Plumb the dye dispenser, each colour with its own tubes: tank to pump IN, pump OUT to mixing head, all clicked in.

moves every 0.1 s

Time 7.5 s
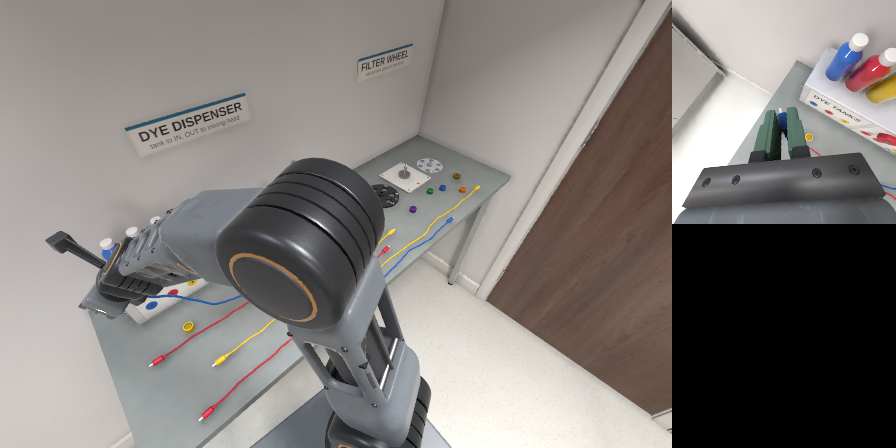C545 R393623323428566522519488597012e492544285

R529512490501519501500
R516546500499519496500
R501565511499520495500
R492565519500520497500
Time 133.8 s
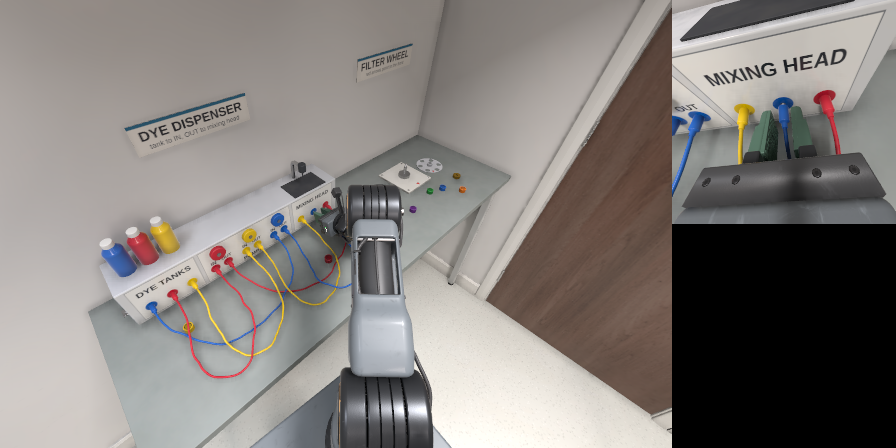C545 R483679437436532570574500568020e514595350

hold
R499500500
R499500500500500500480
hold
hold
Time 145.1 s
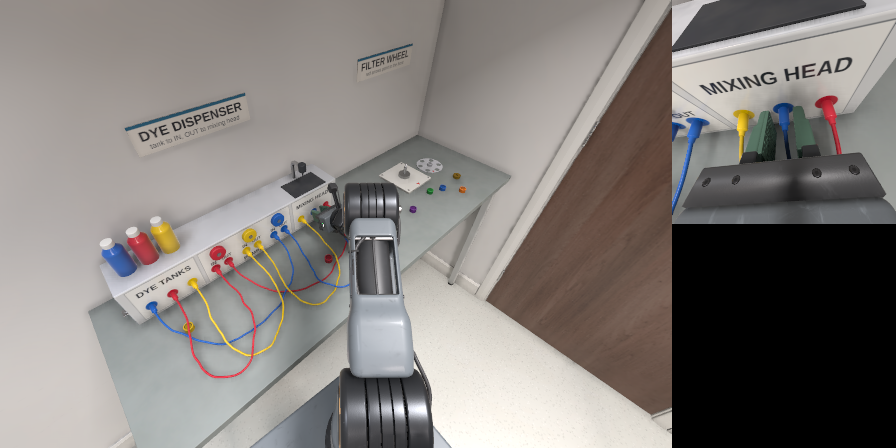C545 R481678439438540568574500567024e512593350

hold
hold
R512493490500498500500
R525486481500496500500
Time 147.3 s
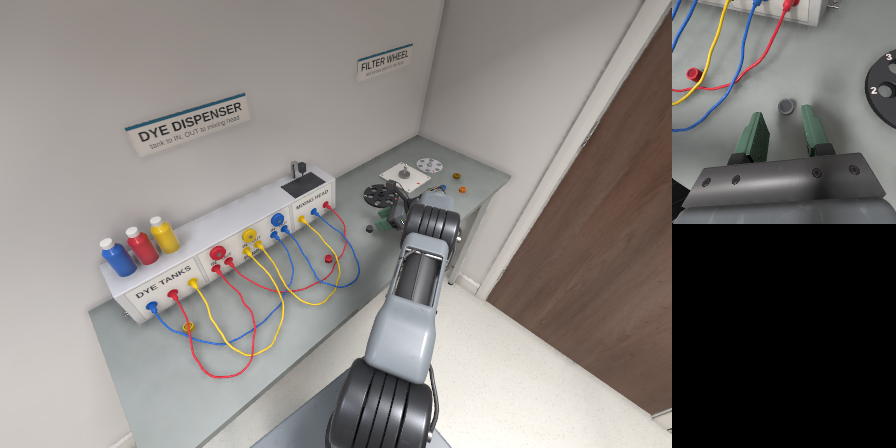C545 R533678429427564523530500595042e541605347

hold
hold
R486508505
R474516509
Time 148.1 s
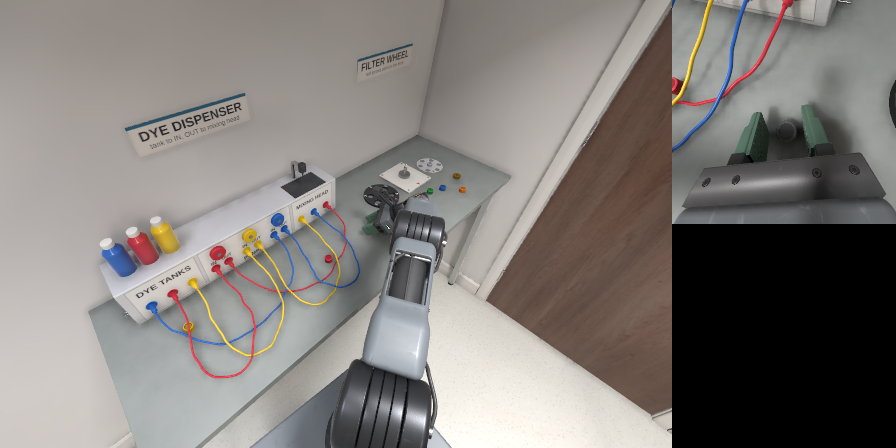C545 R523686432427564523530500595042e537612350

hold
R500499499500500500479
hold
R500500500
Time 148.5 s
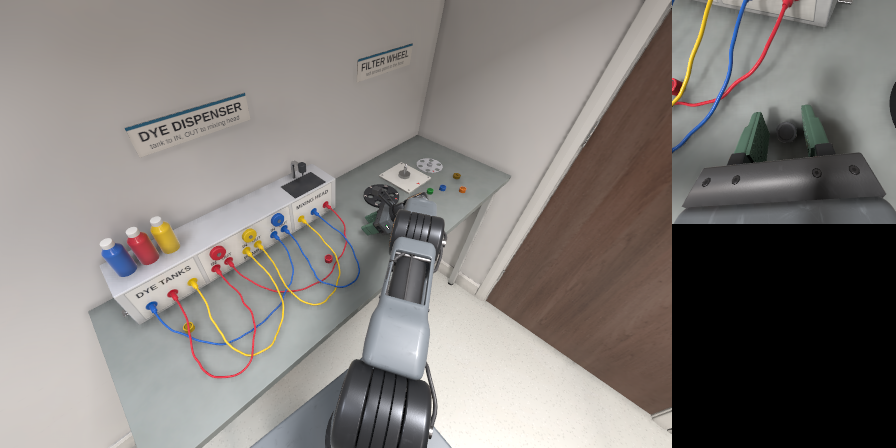C545 R523686432427564523530500595042e537612350

hold
hold
hold
hold
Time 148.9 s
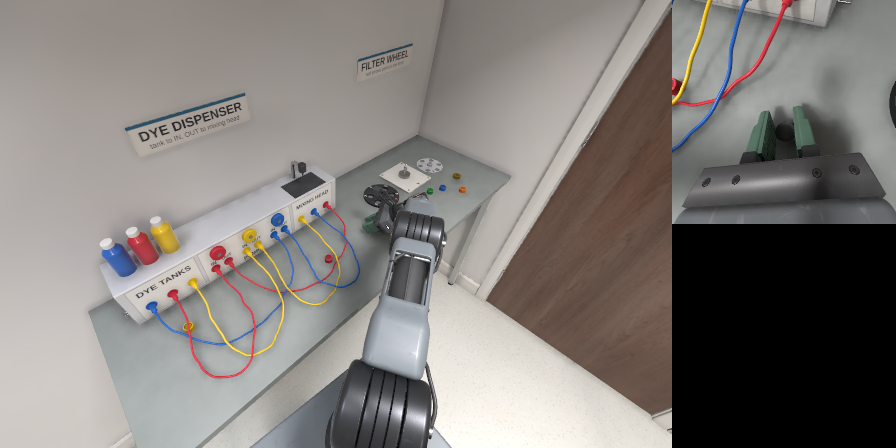C545 R523686432427564523530500595024e537612350

hold
R500500500500500500496
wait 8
R501500500
hold
hold
hold
R500487499
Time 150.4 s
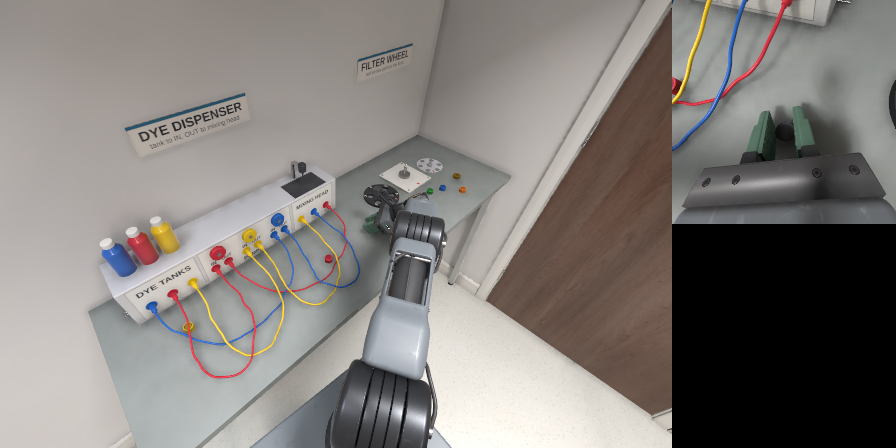C545 R523686432427564523530500595024e537612350

R498473498
R493458494
R484456486
R471467474
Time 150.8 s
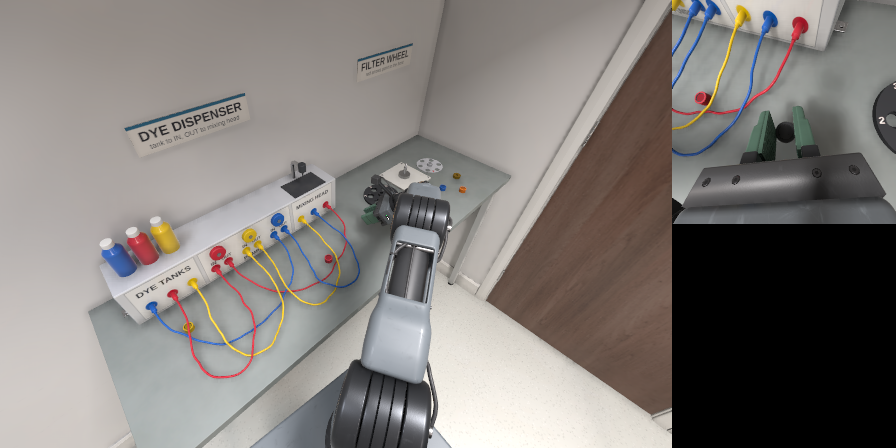C545 R520672429427564524531500595024e535596347

R459485462
R453497457
R451500455
R451501455
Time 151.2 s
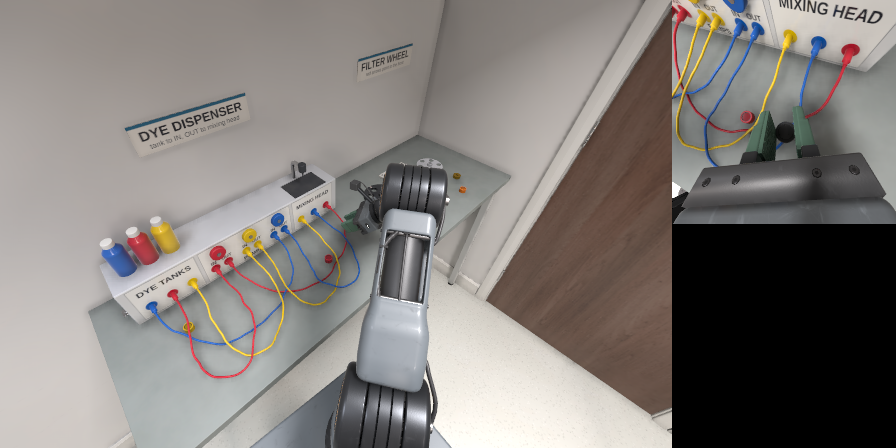C545 R502668413427564524531500595024e526577340

R451501455
R451501455
R452501455
R453506457
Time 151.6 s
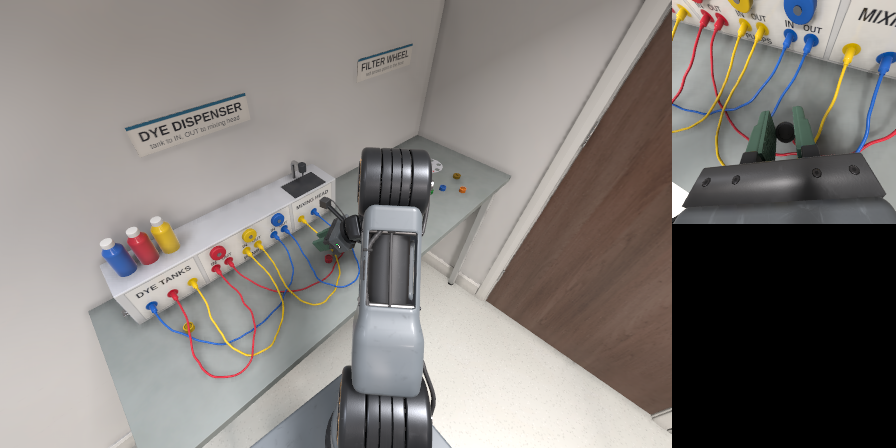C545 R482668394427565524531500595024e516566333

R456514461
R469529473
R485541486
R496540495500500501500
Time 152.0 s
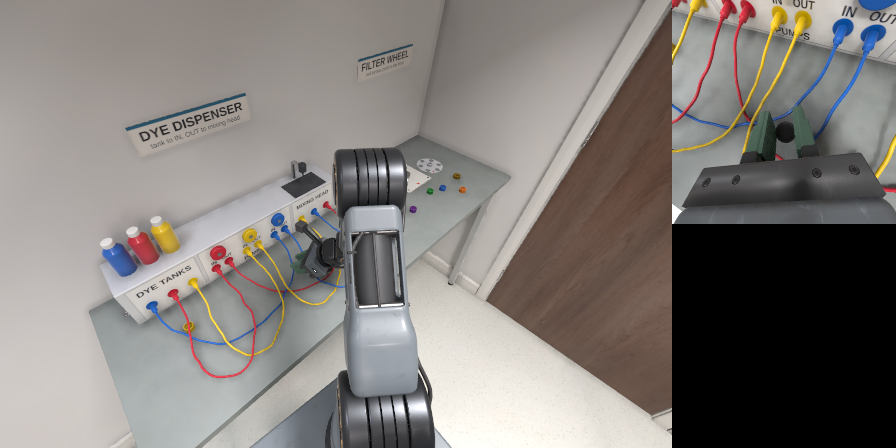C545 R469679382427565523530500595024e508569336

R499529499500500501514
R500515500
hold
R501502501500500499500
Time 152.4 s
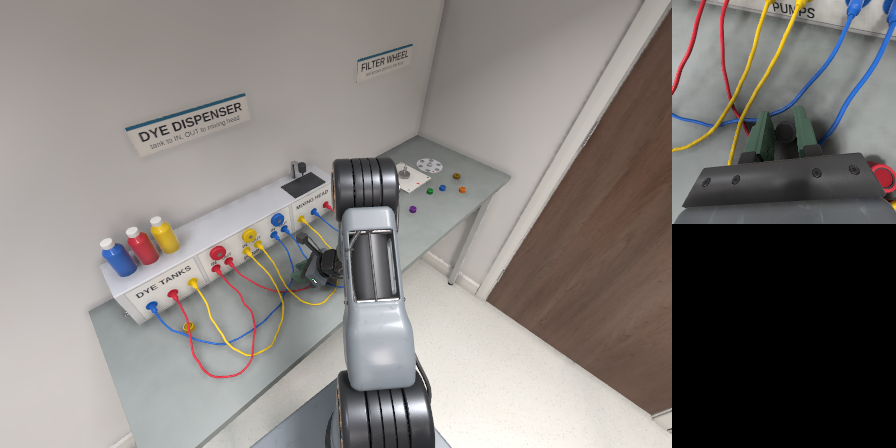C545 R469686382427564523530500595026e508575340

R500500501
hold
hold
hold
R502487500
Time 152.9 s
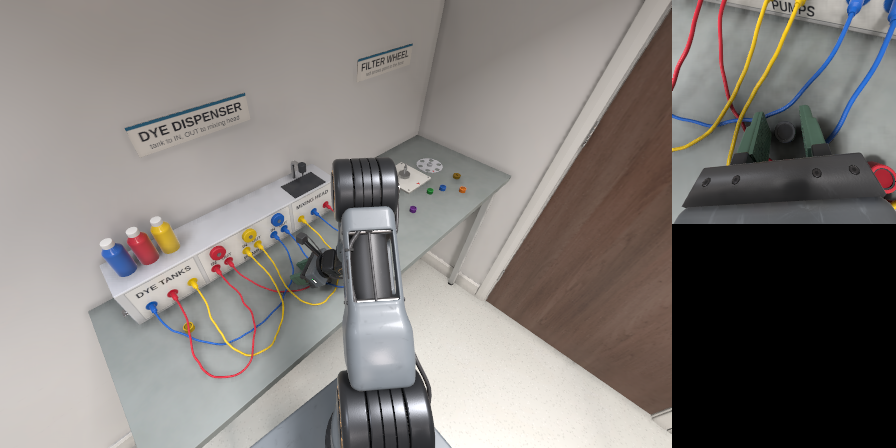C545 R469687382427564523530500595038e508575340

R504474499
R510461496
R515456494500500500522
R520452494
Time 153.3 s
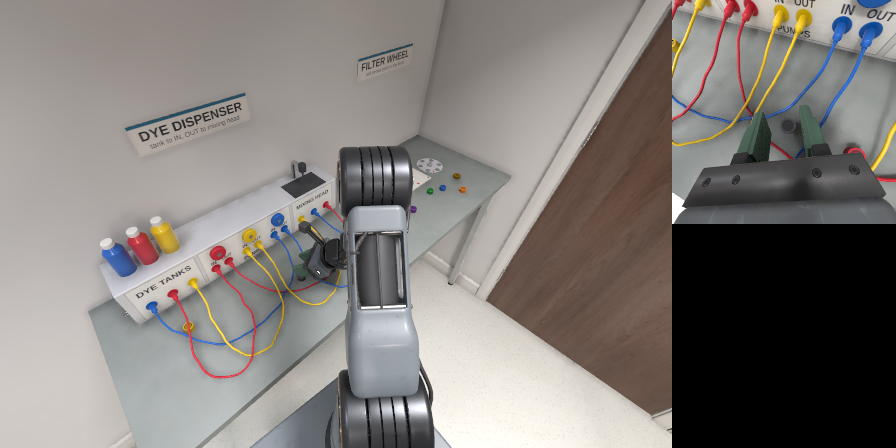C545 R473672380427564523530500595038e511564331

R521453493
R518461494
R514470495
R508484497
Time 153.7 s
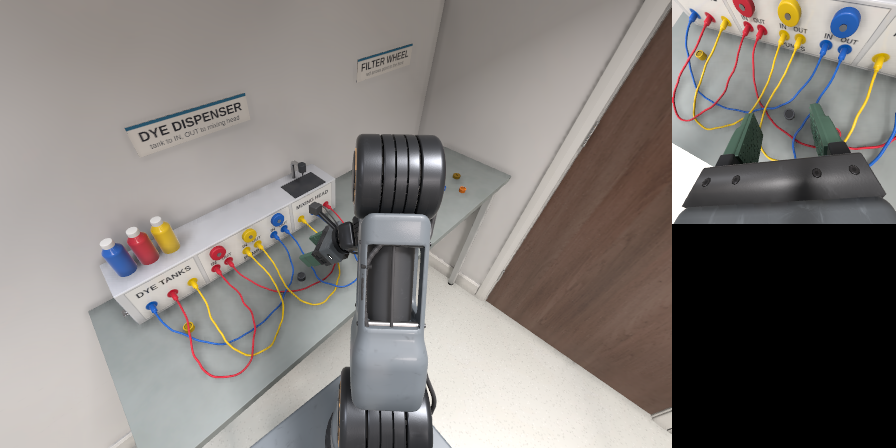C545 R479657378427564524530500595060e514553318

hold
hold
hold
hold
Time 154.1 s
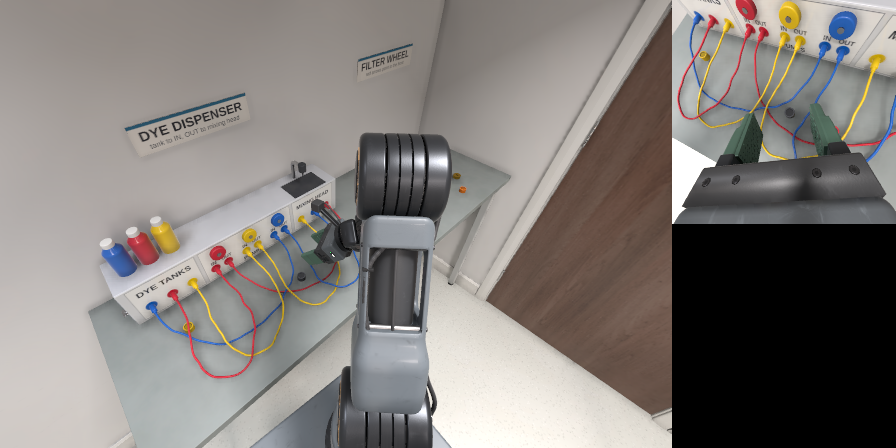C545 R481654378427564523530500595060e515553317

hold
hold
hold
hold
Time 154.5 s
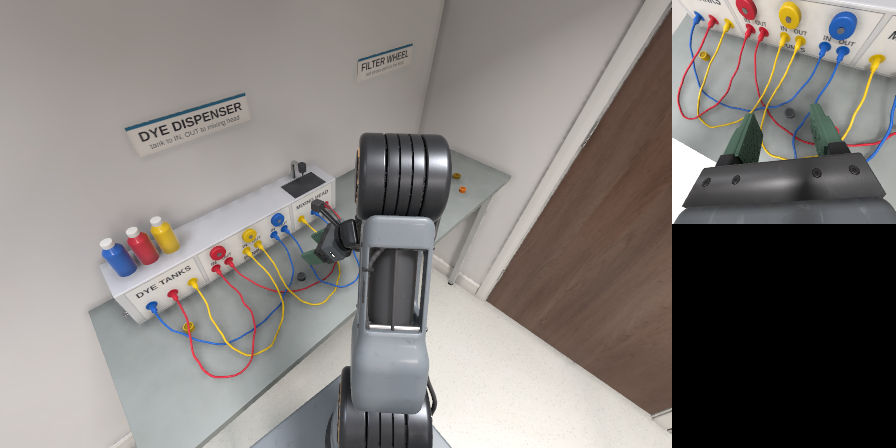C545 R481654378427564523530500595060e515553317

hold
hold
hold
hold
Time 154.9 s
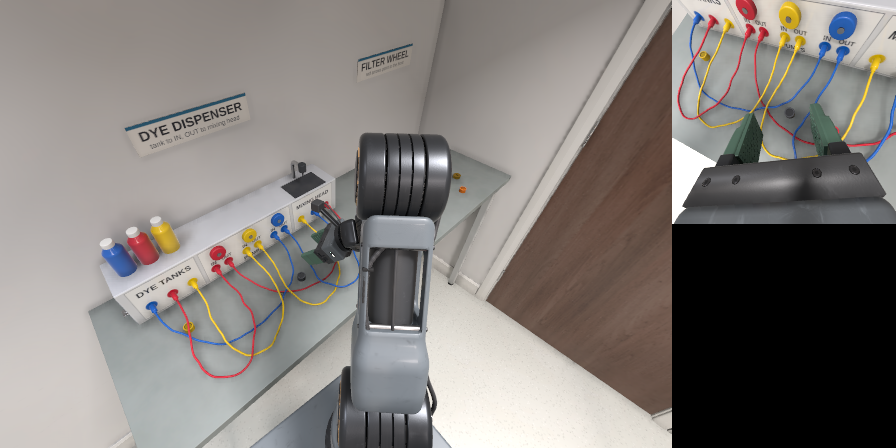C545 R481654378427564523530500595060e515553317

done
